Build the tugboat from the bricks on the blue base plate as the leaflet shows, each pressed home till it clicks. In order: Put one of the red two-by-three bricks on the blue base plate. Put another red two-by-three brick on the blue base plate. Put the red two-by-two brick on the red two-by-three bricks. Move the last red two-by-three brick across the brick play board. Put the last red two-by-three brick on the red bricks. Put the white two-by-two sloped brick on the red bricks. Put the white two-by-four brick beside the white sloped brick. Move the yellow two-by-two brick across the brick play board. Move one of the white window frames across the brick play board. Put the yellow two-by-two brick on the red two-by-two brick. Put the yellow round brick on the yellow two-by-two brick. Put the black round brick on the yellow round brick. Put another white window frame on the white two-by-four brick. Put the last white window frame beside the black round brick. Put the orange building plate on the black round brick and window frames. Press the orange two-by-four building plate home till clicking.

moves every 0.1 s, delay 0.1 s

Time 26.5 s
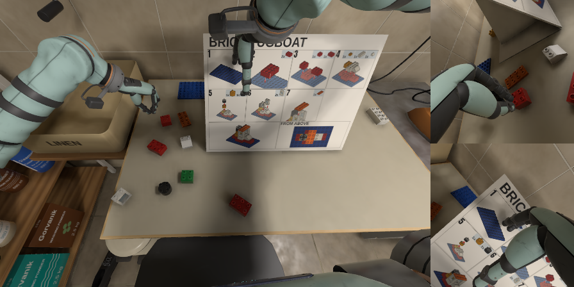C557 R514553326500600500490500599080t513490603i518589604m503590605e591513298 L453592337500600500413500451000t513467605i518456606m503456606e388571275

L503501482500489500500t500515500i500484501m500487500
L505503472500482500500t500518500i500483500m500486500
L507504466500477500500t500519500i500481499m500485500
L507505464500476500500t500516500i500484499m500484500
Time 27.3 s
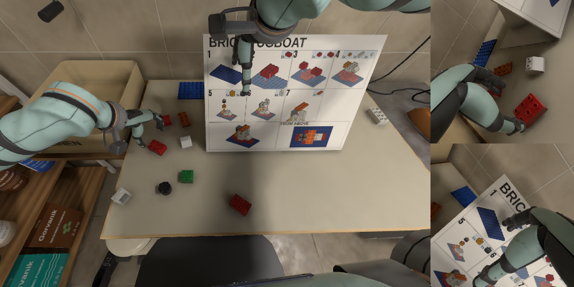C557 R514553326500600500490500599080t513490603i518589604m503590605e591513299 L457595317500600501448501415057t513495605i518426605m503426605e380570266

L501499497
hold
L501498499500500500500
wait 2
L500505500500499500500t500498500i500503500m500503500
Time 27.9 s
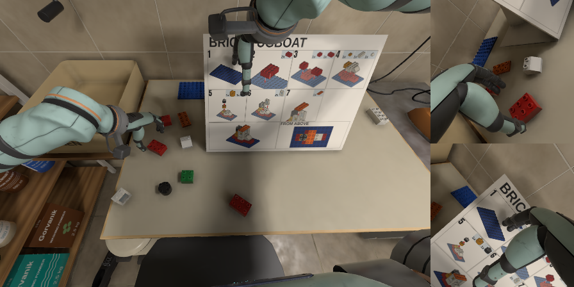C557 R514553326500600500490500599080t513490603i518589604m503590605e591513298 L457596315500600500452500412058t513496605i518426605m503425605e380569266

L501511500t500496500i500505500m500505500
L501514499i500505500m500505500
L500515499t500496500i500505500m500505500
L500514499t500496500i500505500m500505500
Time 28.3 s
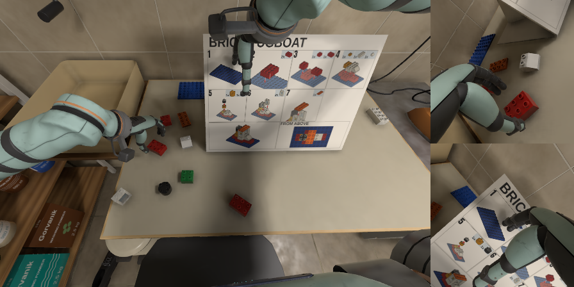C557 R514553326500600500490500599080t513490603i518589604m503590605e591513298 L457600315500600500453500412051t513494605i518430605m503429605e380573265

L501511499i500505500m500505500
L501506499t500496500i500505500m500505500
Lt500496500i500505500m500505500
Lt500496500i500505500m500505500
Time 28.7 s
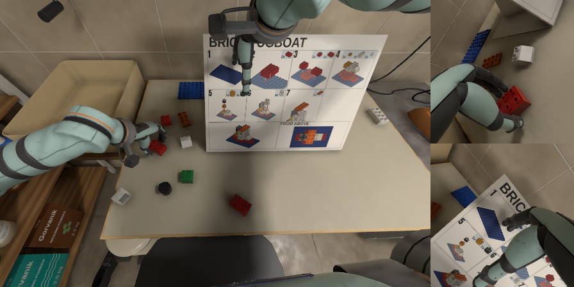C557 R514553326500600500490500599080t513490603i518589604m503590605e591513298 L457605315500600500453500412042t513490605i518436605m503435605e381576263

Lt500496500i500505500m500505500
Lt500495500i500505500m500505500
Lt500495500i500505500m500505500
Lt500495500i500505500m500505500
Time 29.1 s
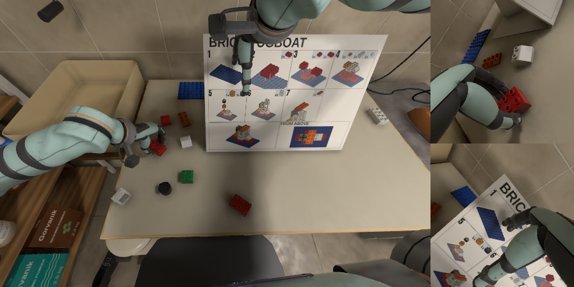C557 R514553326500600500490500599080t513490603i518589604m503590605e591513298 L457605315500600500453500412031t513485605i518442605m503441605e380576263

L500493499500499500500t500497499i500502499m500501499
L500484501500498500500t500490498i500505499m500502499
L499478512500497500500t501484496i500508497m500504498
L496476530500494500500t501482496i499510497m500506498
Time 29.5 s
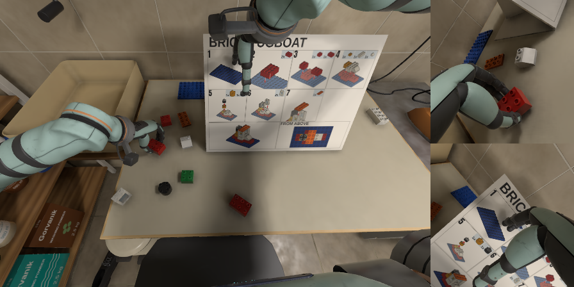C557 R514553326500600500490500599080t513490603i518589604m503590605e591513298 L457604315500600500454500411029t513485605i518443605m503443606e380574264

L494478543500491500500t501482496i499511497m500507498e512491522
L492483548500491500500t501483496e516496523
L493487550500491500500
L496489551501491500500
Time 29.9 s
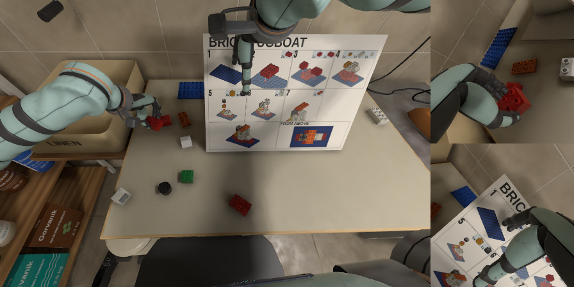C557 R514553326500600500490500599080t513490603i518589604m503590605e591513298 L455594332500600499464499407027t513483604i517444605m503443605e385569273

L501490551502491501500
L508493551501491501500
L517497549501491500500
L525501546502491500500
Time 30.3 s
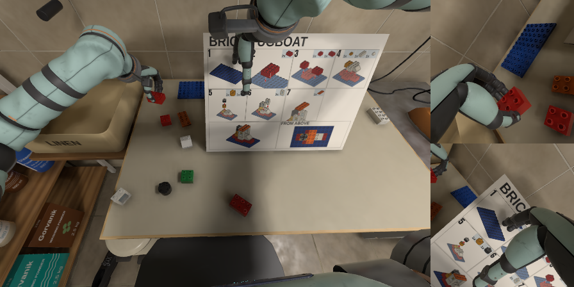C557 R514552326500600500490500599080t513490603i518589604m503590605e591513298 L455590355500600499477499403027t513483604i517444605m503443605e397566285

L531505541502491501500
L536508537501490501500
L540510534501490500500
L540511531502491500500
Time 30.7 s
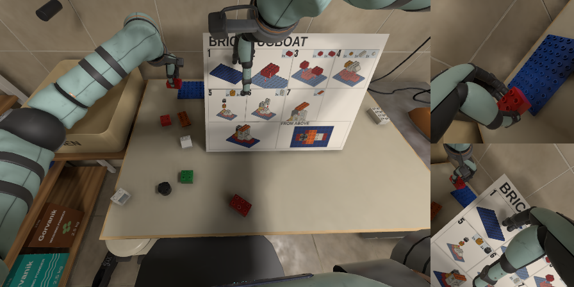C557 R514552326500600500490500599080t513490603i518589604m503590605e591513298 L468592374500600498491498400027t513483604i517444605m503443605e418564296

L533513525502493500500
L522514515502495500500
L511512507502496501500
hold
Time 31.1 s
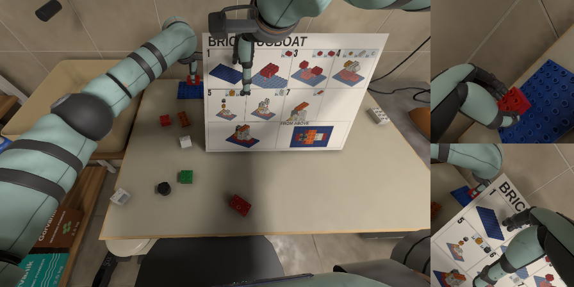C557 R514552326500600500490500599080t513490603i518589604m503590605e591513298 L481598386500600499502499400027t513483604i517444605m503443605e440560301

hold
hold
hold
hold
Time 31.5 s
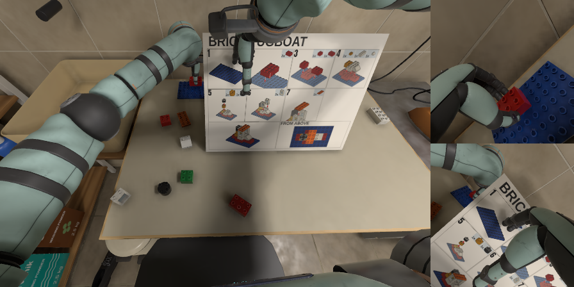C557 R514552326500600500490500599080t513490603i518589604m503590605e591513298 L483600387499600500504500400027t513483604i517444605m503443605e443560301

hold
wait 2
L499502498500500499500
L500505498501500499500
L500504498
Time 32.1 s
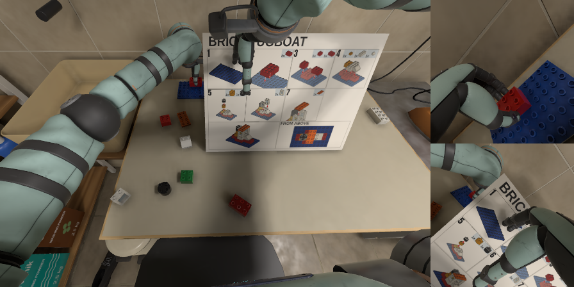C557 R514552326500600500490500599080t513490603i518589604m503590605e591513298 L483601387500600500504500400027t513483604i517444605m503443605e442561301

L499502499
hold
L500500498
L500501498
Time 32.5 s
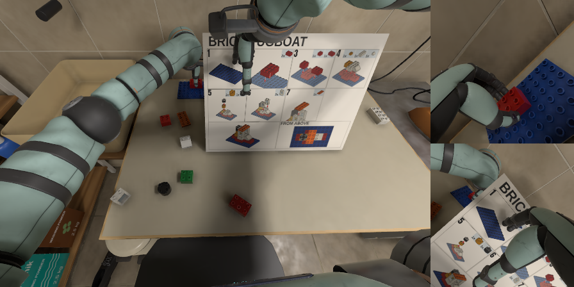C557 R514552326500600500490500599080t513490603i518589604m503590605e591513298 L483602387500600501504501400027t513483604i517444605m503443605e442562300

L499501498
hold
L499501498
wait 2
L499502498t501475492i500516494m501509496
L499503498t502469489i500520492m501512495
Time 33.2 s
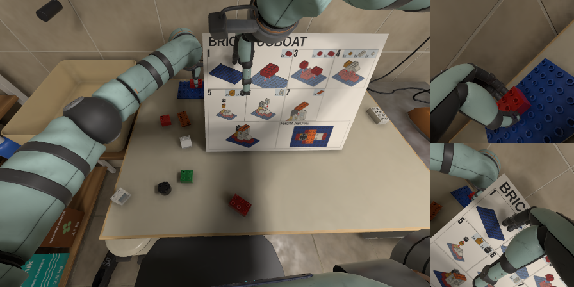C557 R514552326500600500490500599080t513490603i518589604m503590605e591513298 L483603387500600501504501400026t513483604i517444605m503443605e443562301

L499505498t503468488i499521492
L499508498
L499510498
L499510498
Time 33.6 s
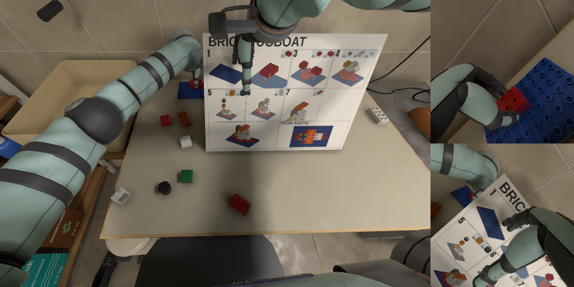C557 R514552326500600500490500599080t513490603i518589604m503590605e591513299 L483604388500600501504501400025t513482604i516444605m504444605e443562301

L499509498
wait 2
L499504498t502483496i501511497m500506498
L499499498500500500500t500500501i500501500m500501500
L499499498t500501500i500499500m500499500
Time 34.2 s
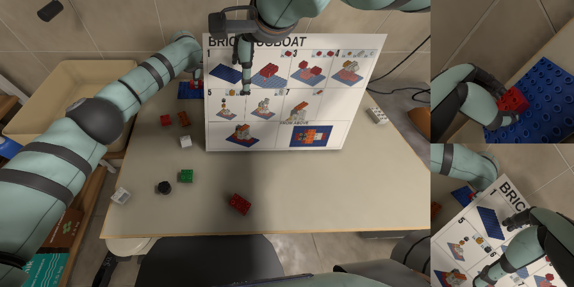C557 R514552326500600500490500599080t513490603i518589604m503590605e591513299 L483604388500600501504501400026t512482604i516444605m504443605e443563301

Lt500501500i499499500m500499500
Lt500501499i499498500m500498500
L499498498t500502499i500497500m500497500
L499497498t500506500i501491500m500492500
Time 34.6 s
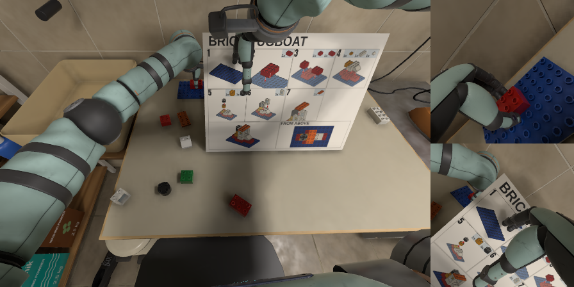C557 R514552326500600500490500599080t513490603i518589604m503590605e591513298 L483604387501600501504501400030t512485604i516442605m503442605e442563300

L500496498t500504500i501493500
L499496498t501502500i501495500
Li501498500
Lt500499500
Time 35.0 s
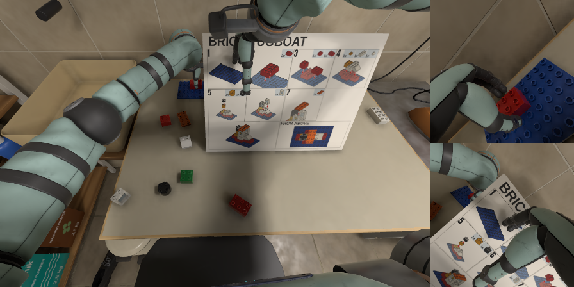C557 R514552326500600500490500599080t513490603i518589604m503590605e591513298 L483603387500600501504501400042t512489604i516434605m503434605e442563300

hold
Li501500500
hold
L499497498t500503500i500497500m500497500
L499489496500502500500t500508500i500492500m500491500
L497482493500506500500t500514500i500486500m500486500
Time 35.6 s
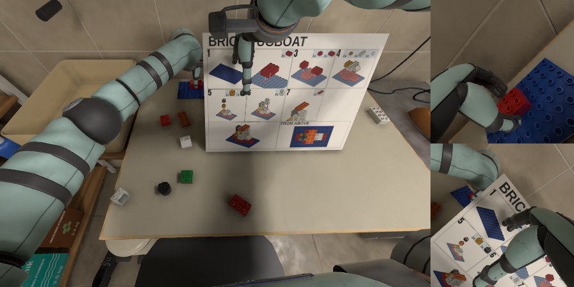C557 R514552326500600500490500599080t513490603i518589604m503590605e591513298 L483602387500600501503501400044t512489604i518432605m503432605e442563300

L491480482500516502500t500513500i500487500m500487500
L484482471500526503500
L479488463500530503500e448510488
L477493460501531503500
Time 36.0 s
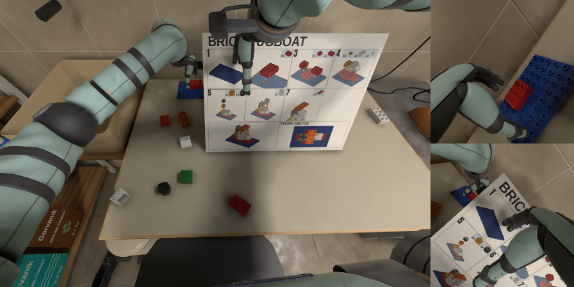C557 R514552326500600500490500599080t513490603i518589604m503590605e591513298 L478595378497600502475502403072t512503604i518418605m503418605e429564299

L478496458501531503500
L479497458501531503500
L482497457501531503500
L486496455501531503500
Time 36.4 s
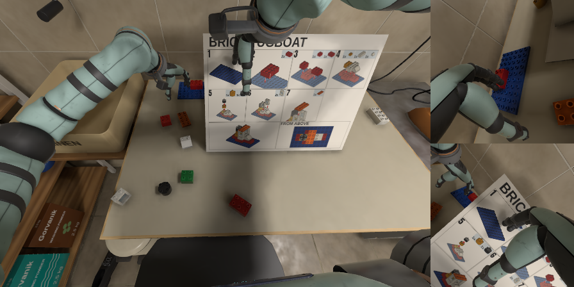C557 R514553326500600500490500599080t513490603i518589604m503590605e591513298 L469594360495600508434502425073t512504604i518418605m503418605e408569291

L493496454502532503500
L499495453502532502500
L506495454502531502500
L511495454502531501500
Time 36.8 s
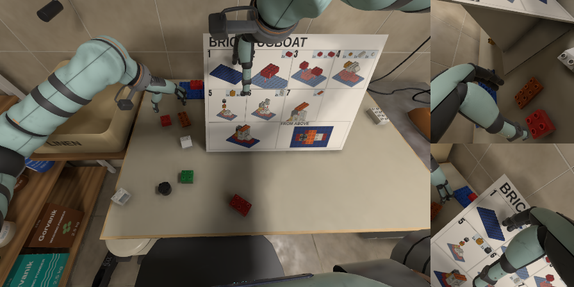C557 R514553326500600500490500599080t513490603i518589604m503590605e591513298 L467593341495599515407501464073t512504604i518418605m503418605e396571282

L515494456502531501500
L518494458503531500500e503505500
L521494459503531500500e508507503
L524494459503531500500
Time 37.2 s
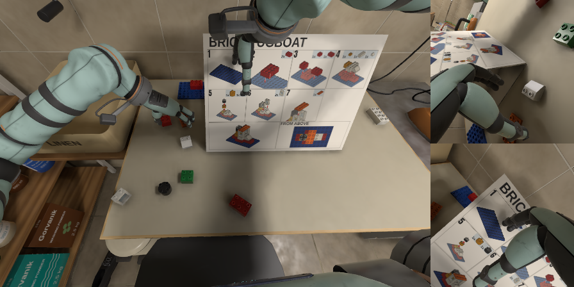C557 R514553326500600500490500599080t513490603i518589604m503590605e591513298 L474591322502598521400500510073t512504604i518418605m503418605e393572280

L526494461502531499500
L528494461502529499500
L531494460502521499500
L534494458500513499500
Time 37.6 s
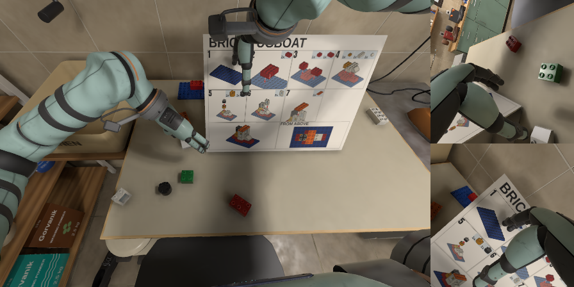C557 R514553326500600500490500599080t513490603i518589604m503590605e591514298 L485589305512597522414499551073t512504604i518418605m503418605e399573284

L535494457500506499500
L535494457e528503515
L535496457e533503515
L535499458e535502514
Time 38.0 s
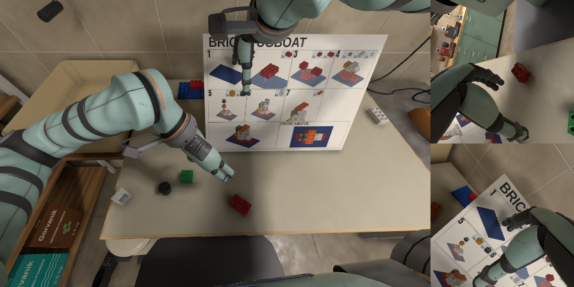C557 R514553326500600500490500599080t513490603i518589604m503590605e591513298 L500587287515596522418499558073t512504604i518418605m503418605e409573290

L534506460e536506510
L530514464e534513504
L518520477
L506520490
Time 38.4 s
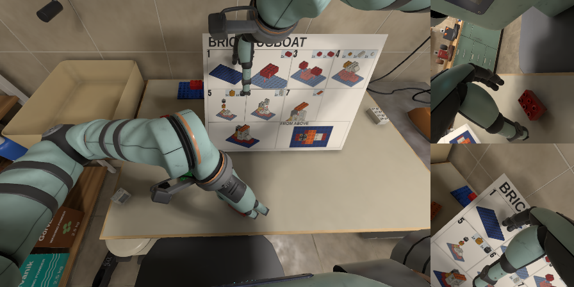C557 R514553326500600500490500599080t513490603i518589604m503590605e591513298 L514591271514597522418499558073t512504604i518418605m503418605e425575295

L500512497
hold
hold
hold
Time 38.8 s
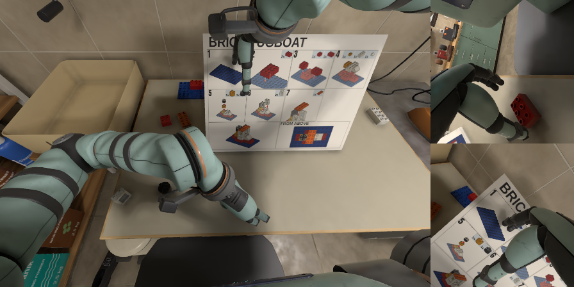C557 R514553326500600500490500599080t513490603i518589604m503590605e591513298 L515596270515596521418500558073t512504604i518418605m503418605e426580293

hold
L500499499
hold
L500499500
hold
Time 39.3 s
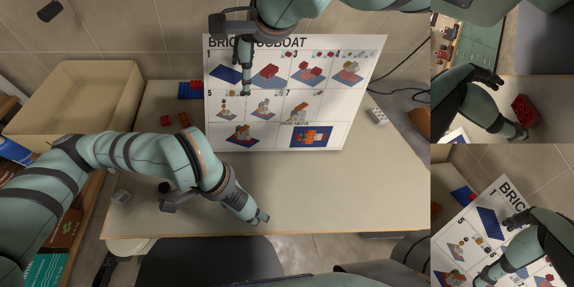C557 R514553326500600500490500599080t513490603i518589604m503590605e591513298 L515596270515597521418500558073t512504604i518418605m503418605e426581293

hold
hold
L500505500t500493500i500505500m500505500
L501511502
L502514503t500493500m500505500
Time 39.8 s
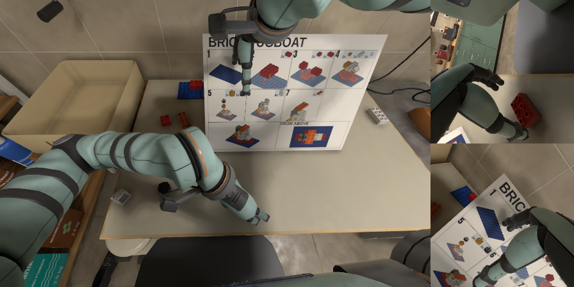C557 R514553326500600500490500599080t513490603i518589604m503590605e591513298 L515597271515597521418500558071t512502604i518419605m503419605e426581292

L502515503t500494500i500504500m500505500
L502514502t500493500i500505500m500505500e499515491
L501511501500500500500m500505500
L500506501t500494500i500505500m500505500
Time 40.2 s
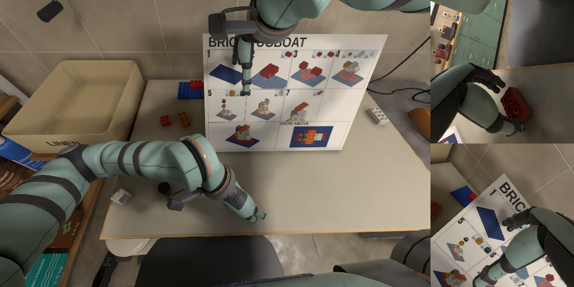C557 R514553326500600500490500599080t513490603i518589604m503590605e591513298 L516603272515597521418500558058t512495604i518424605m503424605e425587289

Lt500495500i500505500m500505500
L500499499t500496500i500505500m500505500
Lt500496500i500505500m500505500
Lt500498500i500501500m500501500
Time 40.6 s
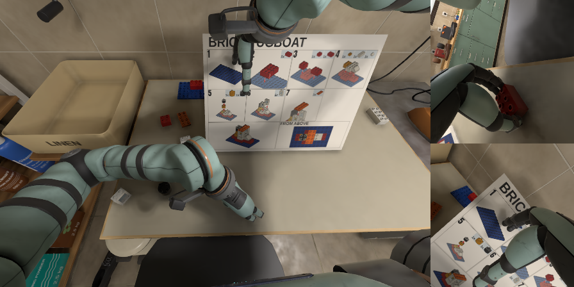C557 R514553326500600500490500599080t513490603i518589604m503590605e591513298 L516606273515597521418500558045t512489604i517431605m503431605e425589288

Lt501491500i500504500m500502500
L499497499t501485498i500508499m500503499
L499488499t501483497i500510499m500505499
L498478501500499500500t501483497i500512499m500507499
L490471509500496500500
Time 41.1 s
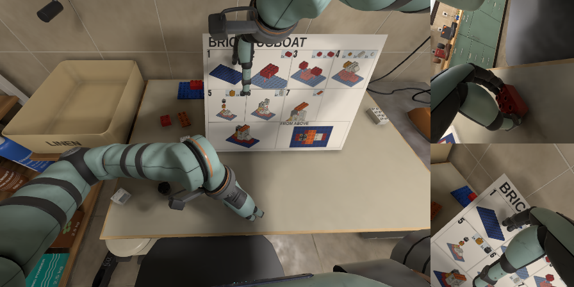C557 R514553326500600500490500599080t513490603i518589604m503590605e591513298 L516605273515597521418500558043t513487605i518432605m503431605e425587289

L481469518500494500500e480477507
L472479527500493500500e469486497
L465491534500493500500e462495489
L462498536500493500500e461499484
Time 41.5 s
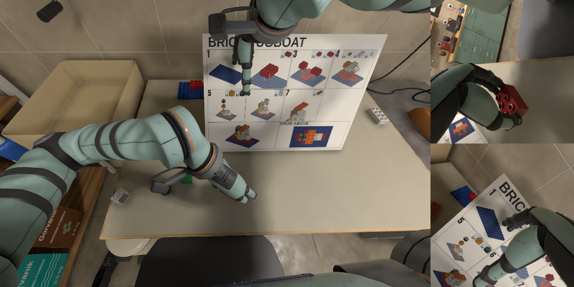C557 R514553326500600500490500599080t513490603i518589604m503590605e591513298 L508593281513597522414500551043t513487604i518432606m503431605e417578292

L462502537500494500500e464500482
L463503537500494501500e469500481
L463503536501493501500
L462503536501493501500
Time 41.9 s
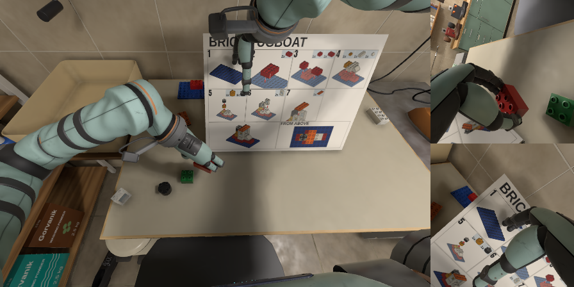C557 R514553326500600500490500599080t513490603i518589604m503590605e591513298 L492594297511597523409501542043t513487604i518432606m503431605e402578284

L462503535500493500500
L461501534500493500500
L460498533501493501500
L465492533501493501500
